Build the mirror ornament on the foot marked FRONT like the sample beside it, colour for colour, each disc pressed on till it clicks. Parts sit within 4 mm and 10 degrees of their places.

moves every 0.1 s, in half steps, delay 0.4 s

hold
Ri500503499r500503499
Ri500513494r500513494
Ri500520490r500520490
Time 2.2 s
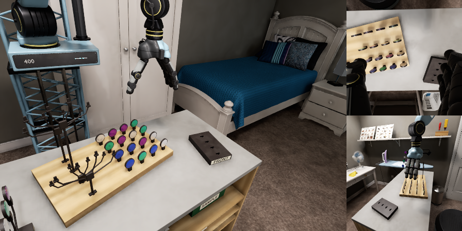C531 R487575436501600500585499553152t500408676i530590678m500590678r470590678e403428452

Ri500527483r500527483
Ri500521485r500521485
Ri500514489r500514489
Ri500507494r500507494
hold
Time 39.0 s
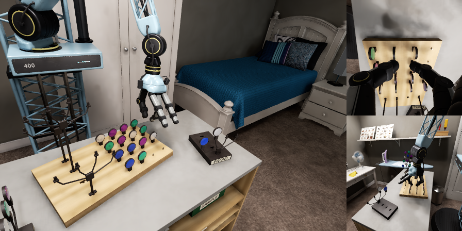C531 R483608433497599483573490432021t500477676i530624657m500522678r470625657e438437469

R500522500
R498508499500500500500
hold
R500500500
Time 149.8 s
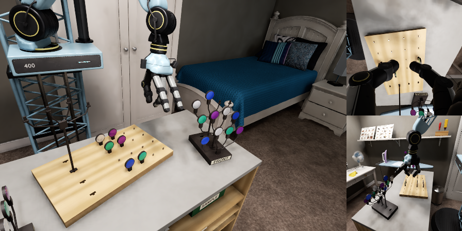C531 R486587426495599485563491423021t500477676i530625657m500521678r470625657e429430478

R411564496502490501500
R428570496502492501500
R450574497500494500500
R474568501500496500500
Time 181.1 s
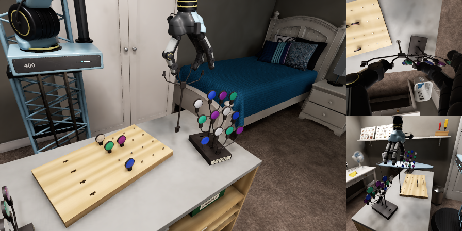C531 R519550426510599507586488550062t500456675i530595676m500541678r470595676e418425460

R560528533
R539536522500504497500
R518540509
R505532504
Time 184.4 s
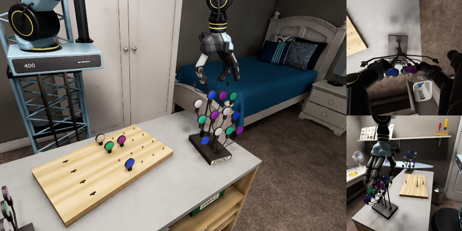C531 R546564441512599506590487542062t500456675i530595676m500541678r470595676e440440463

R498506499
R500506500
R500502500e502502507
hold
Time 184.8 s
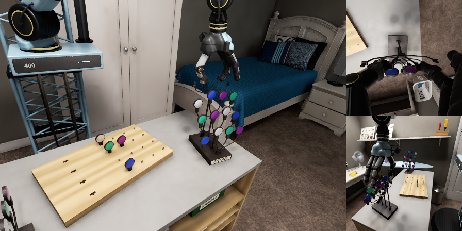C531 R547564441512599506590487542062t500456675i530595676m500541678r470595676e440440463

hold
R500504497
R500512497
R500518500
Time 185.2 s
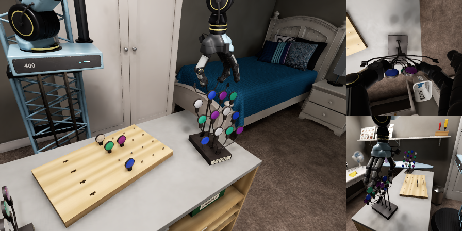C531 R547565441512599506590487542062t500456675i530595676m500541678r470595676e441440463

R500518500
R498514499
R498508499
hold
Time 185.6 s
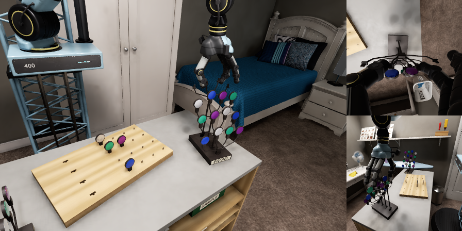C531 R547567440512599506590487542062t500456675i530595676m500541678r470595676e441441464

hold
R500500500t500517497m500474494
Rt500506499m500491499
Rt500499500m500500501
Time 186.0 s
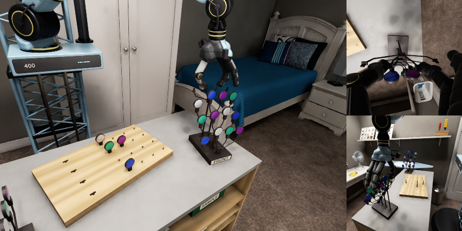C531 R547570440512599506590487542062t500456675i530595676m500542678r470595676e442442463

Rm500501500
Rt500499500
Rm500500499
Rt500497500i500502499m500502500r500502499
Rt500493500i500511495m500506500r500511494
Rt500493500i500516491m500506500r500517491
Rt500496500i500516490m500504500r500519488
Ri500515490m500501500r500516489
Ri500511493r500512490
Ri500508494r500508493
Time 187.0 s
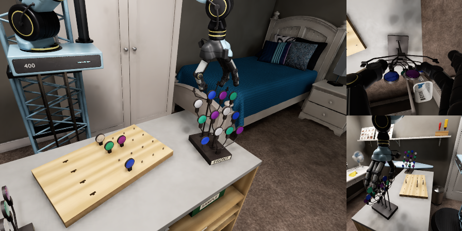C531 R547570440512599506590487542073t500450676i530602673m500547678r470601673e443442463

Ri500506495r500505496
hold
R498492499r500501499
R498482499
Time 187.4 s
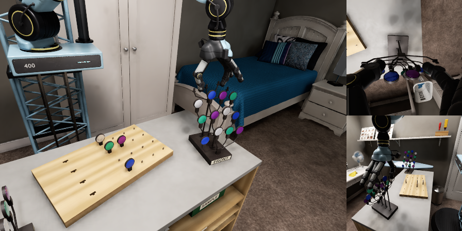C531 R547570440512599506590487542078t500448676i530620661m500550678r470620660e443442463

R500466500
R500456500
R500456500r500503497
R500464500
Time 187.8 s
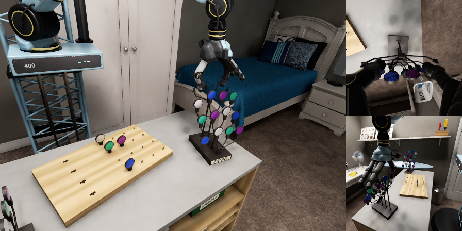C531 R547569440512599506590487542078t500448676i530624657m500550678r470623658e442442463

R500478500r500503497
hold
Rr500503497
Rr500503497
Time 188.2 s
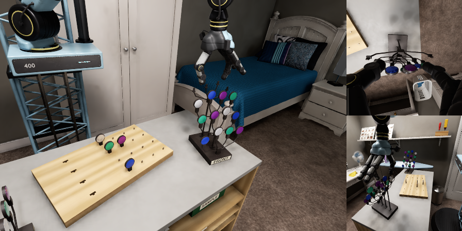C531 R547560440512599506590487542078t500448676i530624657m500550678r470620661e439439464

Rr500506494
Rr500507494
hold
R498498499t500502500m500498500
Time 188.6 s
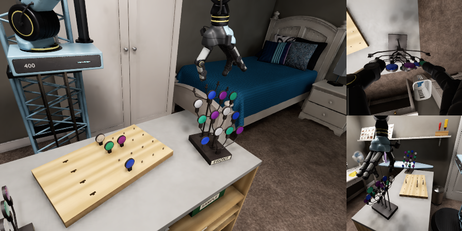C531 R547558440512599506590487542078t500448676i530624657m500550678r470618662e439439464

R496488499500502500500t500506500m500494500
R488478496500506500500t500509500m500491500
R467478490499508502500t500511500m500489500
R445486484499512502500t500512500m500489500
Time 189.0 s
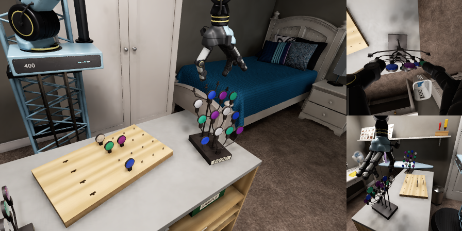C531 R547559440512599506590487542078t500448676i530624657m500550678r470623658e438439464

R422502477498518503500t500512500m500489500
R409518472499524504500t500512500m500489500e458468513
R404530471498528506500t500512500m500488500
R404536471498530506500t500501500m500498500
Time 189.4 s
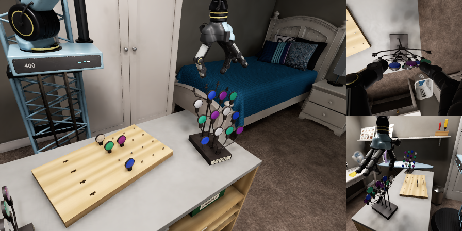C531 R544555439512599505591487539062t500456676i530624657m500541678r470624657e435436464

R406538469496530505500t500508498i500497503m500487496r500498501
R404538468496532505500t500501500i500501500m500498500r500500499
R406536472496534505500t500504501m500497501r500501499
R406538472494534505500t500503501
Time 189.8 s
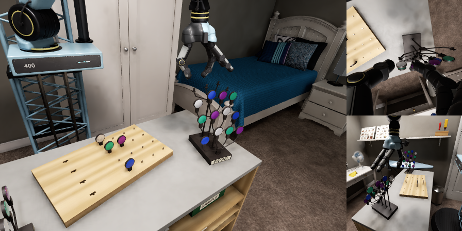C531 R523559433510600501597490521032t500471676i530624657m500526678r470625657e424428467

R407540470494534505500t500509497i500499501m500486495r500503497
R409546472495534504500t500519493i500495504m500471488r500498501
R412550471495534504500t500500501i500501499m500503501r500504496
R413554472495534504500m500513505r500505496e508502509
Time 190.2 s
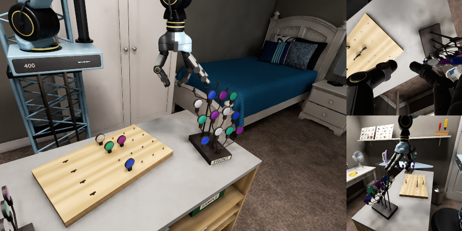C531 R505567427507600498600493500026t500473675i530624658m500522678r470620661e419425468

R418558476493534502500t500492503r500509492
R424566478493532502500r500505496
R428574479493530502500r500502498
R437582480494528501500
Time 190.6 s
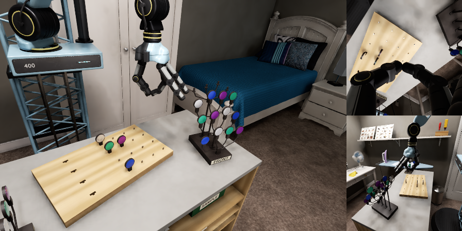C531 R486577421504600493597494474000t500484673i530621660m500506673r470617663e416423468

R449588484494526501500r500501499
R461592488494524501500
R476590492494520501500r500503497
R487582498496516499500
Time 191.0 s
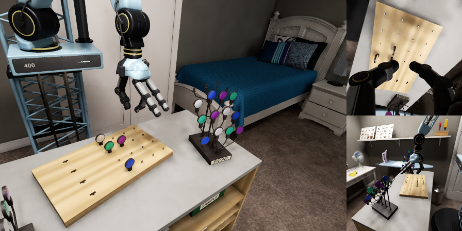C531 R469591416500599488587494452021t500476676i530625657m500521678r470624657e422426468

R493566500
R497550500498504499500r500503497
R500534500
R500520500
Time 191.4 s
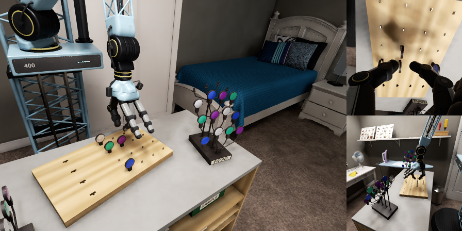C531 R460612413497599484577492436022t500476676i530625657m500521678r470623659e439439461

R500508500
hold
hold
Rt500502500m500498500r500502498
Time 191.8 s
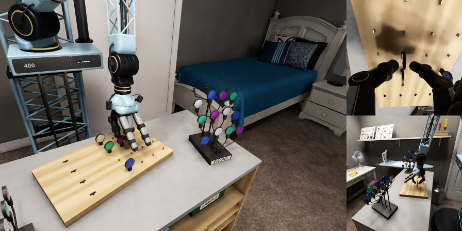C531 R460622413497599484574491434022t500476676i530625657m500521678r470622659e444445458

Rt500505500m500495500
Rm500495500
Rt500505500m500495500r500503497
Rt500505500m500495500
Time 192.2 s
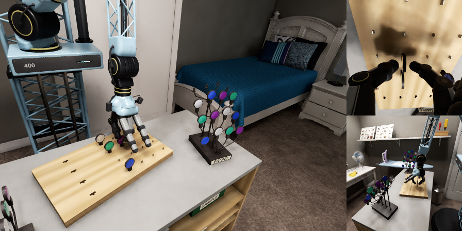C531 R460623413497599483574491434022t500476676i530625657m500521678r470622659e445445457

Rt500505500m500495500
Rt500505500m500495500
Rt500505500m500495500
Rt500501500m500498500
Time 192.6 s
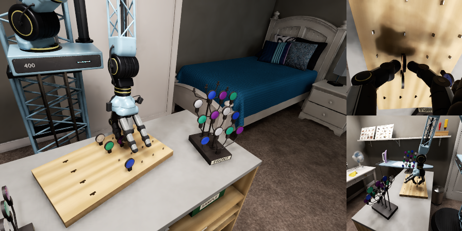C531 R460623413497599484574491434009t500482676i530625657m500515678r470621660e444445457

Rt500511495i500497502m500482491r500502498
Rt500521489i500494505m500467481r500498501
Rt500527485i500493506m500459473r500495504
R500496500i500492506m500460474r500494505
R500488500i500492506m500460474r500495503
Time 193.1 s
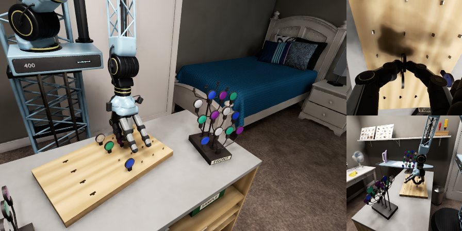C531 R460623413497599483574491434003t500486676i530624657m500512679r470621661e444445457

R500476500t500526486i500492506r500496502
R506456502500502500500i500492505r500497502
R518436506502504501500i500492505r500492505
R539424512500508500500i500492505
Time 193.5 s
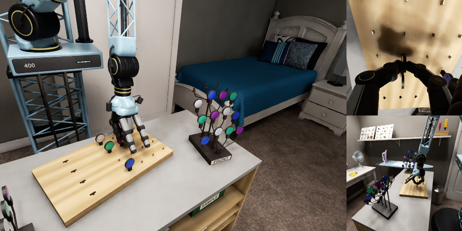C531 R460623413497599484574491434000t500488675i530617663m500510677r470613667e444445457

R556422515500510500500i500492505r500495503
R570424517500510500500
R574428518499512502500r500498501e490488567
R574432521499514502500e496496562
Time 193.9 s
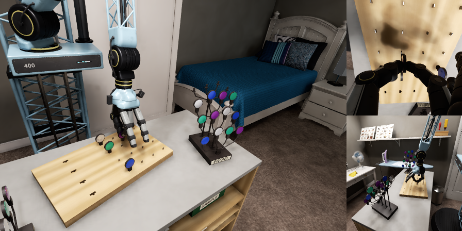C531 R462614413497599484574491433000t500488675i530607670m500510677r470607670e439439463

R578432523500514500500e496498552
R577434520500512500500
R578434519500512500500
R578434519500514500500
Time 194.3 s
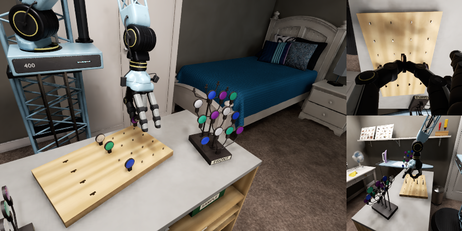C531 R475597417496599484568491427000t500488675i530599675m500510677r470602673e435434477

R577434520500514500500
R577434520500514500500
R577434520499514502500
R577434520499512502500
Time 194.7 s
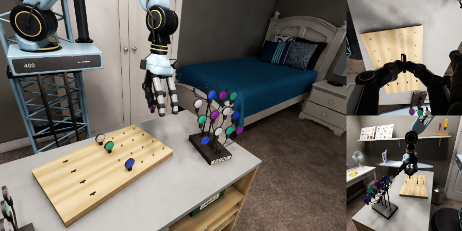C531 R492583421495599485560491421000t500488675i530599675m500510677r470601674e434434486

R577436520500510500500e520518517
R568442519501510498500
R560452517500508500500
R550468513500506500500
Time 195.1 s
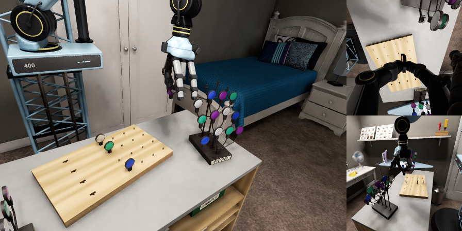C531 R508568426492599486551491415000t500488675i530599675m500510677r470601674e435435491

R538486509
R522504504
R507512500
R500510500
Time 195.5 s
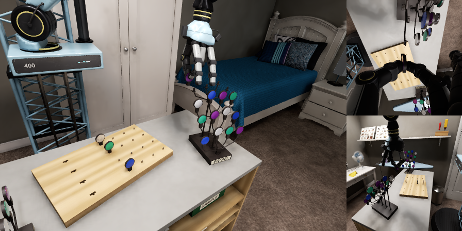C531 R523556430491599486545491411000t500488675i530599675m500510677r470601674e439439494

hold
hold
R500500500498502499500
R497504500497502498500
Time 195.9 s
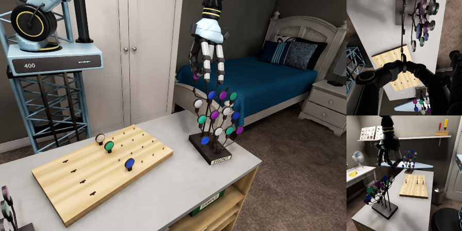C531 R529556432491599486544492411000t500488675i530599675m500510677r470601674e443442494

R494508501495500496500
R493510500
R496512499
R500512497
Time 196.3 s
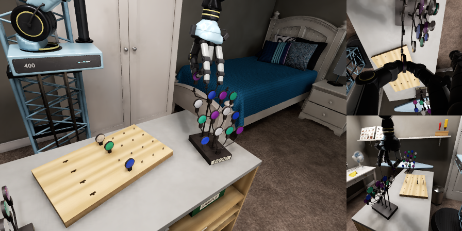C531 R529556432491599486543491410000t500488675i530599675m500510677r470601674e443442494

R501510498
R500510500
R497512500
hold
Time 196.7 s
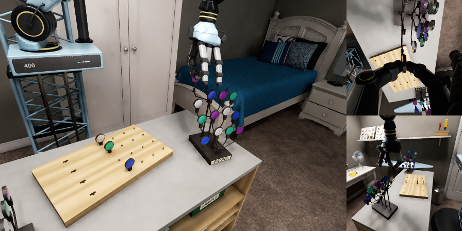C531 R528558432493598484543489411000t500488675i530599675m500510677r470601674e442441495

R500502500
hold
hold
R500504500
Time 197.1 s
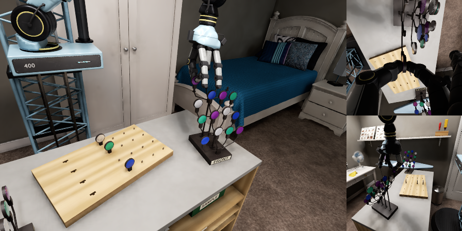C531 R528561432493598484543489411000t500488675i530599675m500510677r470601674e443442495

R500508500
R500512500
R502514501
R502514501
R503516502
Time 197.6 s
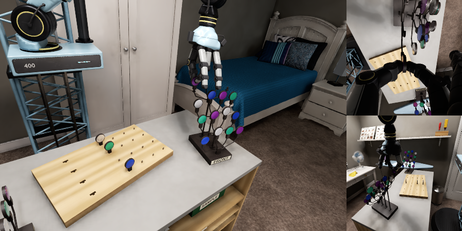C531 R528561432493598484543489411000t500488675i530599675m500510677r470601674e443443495

R503516502
R502514504
R500506503
R500498503
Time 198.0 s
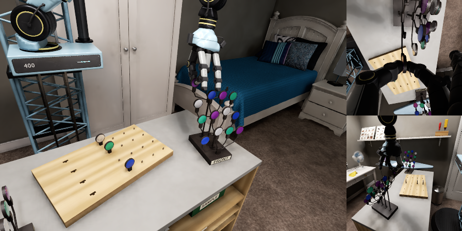C531 R528563432493598484543488411000t500488675i530599675m500510677r470601674e444443495

R500494500
R500492500
hold
hold
hold
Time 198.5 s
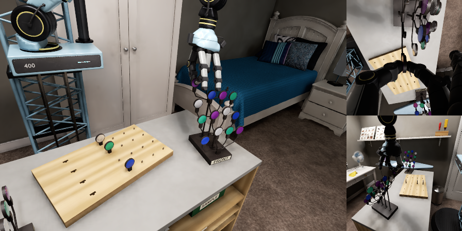C531 R528563432493598484543489411000t500488675i530599675m500510677r470601674e444443495

R498500499t500520490m500468482r500499500
R497502500t500507497m500488495
Rt500499500m500500501r500501500
R500498500m500501500
R500488500t500500499
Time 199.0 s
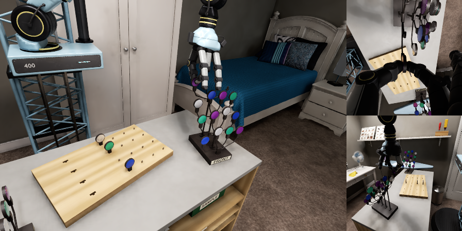C531 R528562432493598484543489411000t500488675i530599675m500510677r470601674e444443495

R500476500t500500499m500500499r500499500
R498460499t500498500m500502499e487488508
R492456497t500493500i500508495m500507499r500508495e484486505
R479474492500498500500t500490501i500515491m500509500r500515491
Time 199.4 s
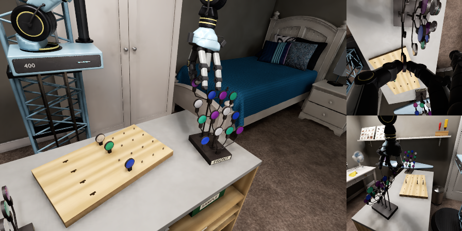C531 R528562432493598484543489411004t500486675i530599675m500513679r470602674e443442495

R461500486500496500500t500493501i500515490r500515490
R440528477500494500500i500513490r500511491
R428546473502492501500i500510492m500501500r500509493
R420556470502490501500i500509492r500508493
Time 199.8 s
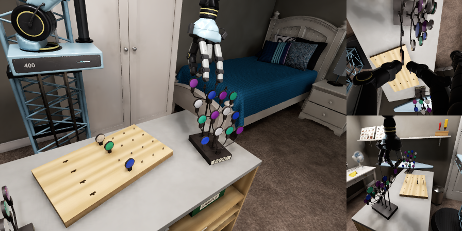C531 R526554431493598484544488411014t500480675i530606671m500518678r470608670e440439495

R417558468500490500500i500506495
R414558468500488500500r500502498
R414558468500488503500r500505496
R417558468500488503500r500505496e491492478
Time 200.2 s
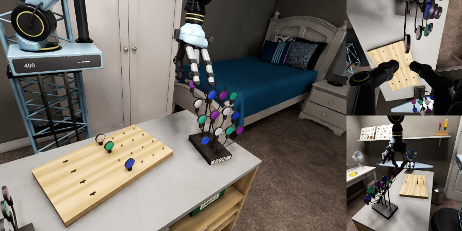C531 R512563426494599484549489413021t500477676i530621660m500521678r470623659e435435492

R416558469502486501500e494494475
R416558469502486501500e494494468
R414558468500488500500
R417560468500488500500
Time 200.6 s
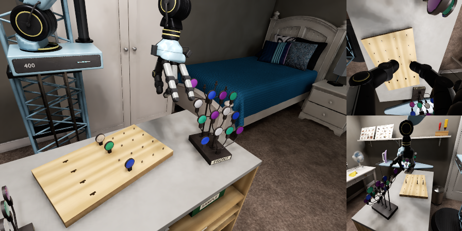C531 R496574419494598484556490418021t500477676i530624657m500521678r470623659e432432488

R417558470502488501500
R417558470502488501500
R418560469500488500500r500502498
R422566471500488500500
